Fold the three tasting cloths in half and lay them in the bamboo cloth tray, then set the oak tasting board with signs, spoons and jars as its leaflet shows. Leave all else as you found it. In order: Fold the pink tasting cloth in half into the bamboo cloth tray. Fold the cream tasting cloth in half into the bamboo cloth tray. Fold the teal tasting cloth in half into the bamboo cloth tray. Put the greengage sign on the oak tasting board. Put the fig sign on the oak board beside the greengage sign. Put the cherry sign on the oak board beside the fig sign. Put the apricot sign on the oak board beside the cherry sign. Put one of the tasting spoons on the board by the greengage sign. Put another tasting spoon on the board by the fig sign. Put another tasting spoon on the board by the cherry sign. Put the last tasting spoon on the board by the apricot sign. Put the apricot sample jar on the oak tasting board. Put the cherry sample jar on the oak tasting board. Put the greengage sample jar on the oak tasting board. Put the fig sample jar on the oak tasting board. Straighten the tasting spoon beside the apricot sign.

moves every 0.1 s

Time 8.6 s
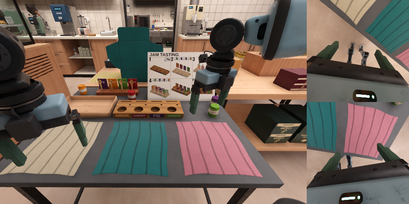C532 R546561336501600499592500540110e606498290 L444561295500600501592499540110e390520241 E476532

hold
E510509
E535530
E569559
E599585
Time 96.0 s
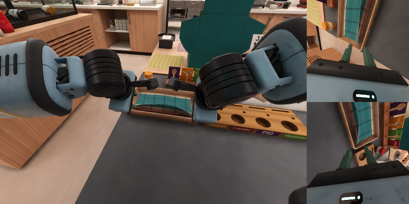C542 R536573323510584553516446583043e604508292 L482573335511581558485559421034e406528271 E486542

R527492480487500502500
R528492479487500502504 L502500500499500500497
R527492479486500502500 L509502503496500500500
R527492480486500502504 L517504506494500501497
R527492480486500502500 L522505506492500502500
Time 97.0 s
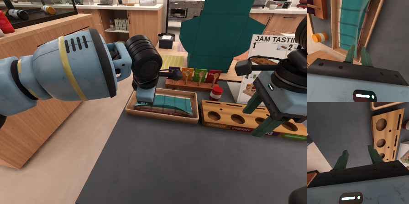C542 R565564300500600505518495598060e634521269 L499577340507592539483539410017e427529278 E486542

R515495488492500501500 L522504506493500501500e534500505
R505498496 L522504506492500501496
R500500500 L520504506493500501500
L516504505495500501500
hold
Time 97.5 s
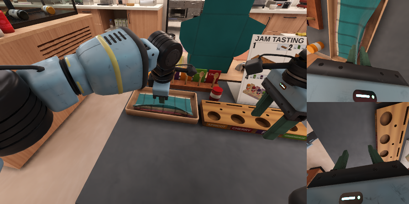C542 R567563298500600500518500598060e636524266 L509579343505596527482528406013e445531279 E486542

hold
L499499500500500500500
hold
hold
L499508506501500500500
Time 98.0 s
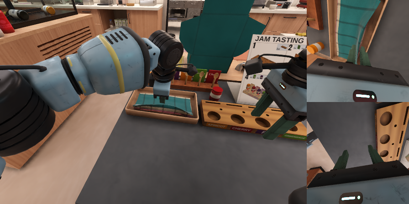C542 R567563298500600500518500598060e636524266 L509579343505596527482528406013e446531279 E486542

L497515511502500500500
L497519514502500499500
L498518512502500499500
L499516506
L499513500e499513502
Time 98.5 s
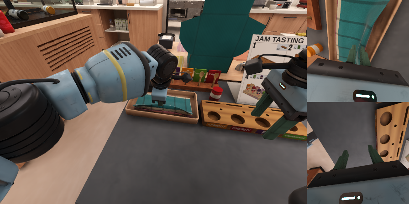C542 R567563298500600500518500598060e636524266 L508588348506595530482531406013e448536280 E486542

L499512497
L500513497
L499512497
L500511497
L499507499
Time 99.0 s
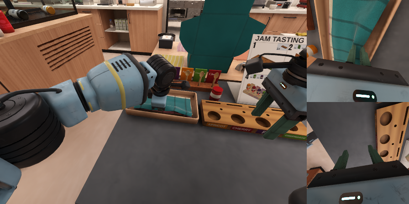C542 R567563298500600500518500598060e636523266 L508594347506595530482531407013e446541280 E486542

hold
hold
L500502500
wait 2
L499491498
L498480496
L498474496
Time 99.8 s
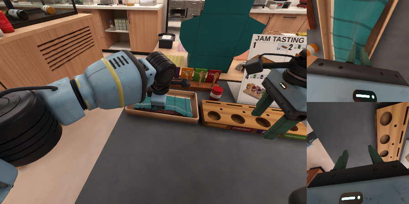C542 R567563298500600500518500598060e636523266 L507590346506595530482531407013e444539280 E486542

L498475495500500500506
L497475491
L495475486500500500505
L494474484e485483498
L494475484500500500506e487483498
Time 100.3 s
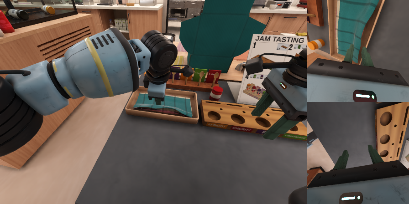C542 R567563298500600500518500598060e636523266 L505576340506595531482531407024e439532280 E486542

L495475484e488484497
L495477485
L497485490
hold
hold
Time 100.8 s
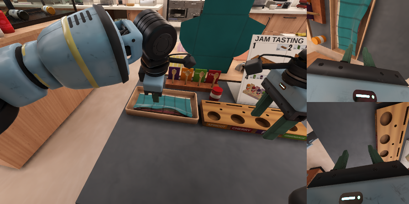C542 R567563298500600500518500598060e636524266 L503567334506595531482531407030e434526279 E486542

hold
hold
B500500499
B498497491
B496491477
B493485460
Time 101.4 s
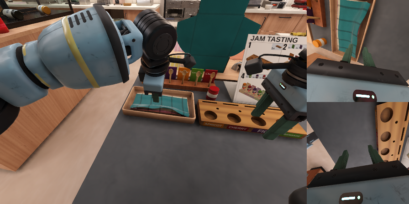C542 R568563298500600500518500598060e637523266 L503567334506595531482531407030e435526279 E486542

B490481446
B487478437
B486476433
B486476433
B488477437
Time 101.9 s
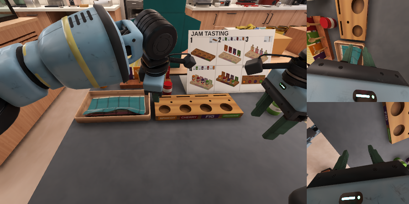C542 R567563298500600500518500598060e636524266 L503567334506595530482531407030e434526279 E486542

B490481446
B492485458
L498500500500500500500 B495491474
B498497490
hold
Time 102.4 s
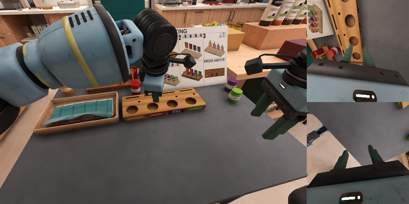C542 R567564298500600500518500598060e635524266 L503567334505595531482531407030e434526279 E486542

hold
hold
hold
L500500500
L498500500
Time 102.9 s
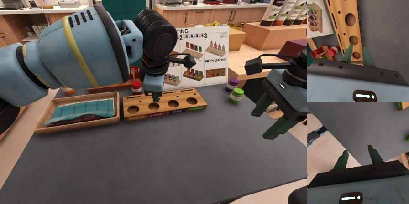C542 R567563298500600500518500598060e636524266 L503567334506595531482531407030e434526279 E486542

L496500499500499500500 B501500498
L495500497 B502499495
L493500497500499500500 B503498493
L492500497500498500500 B503498492
L490500496 B503498491
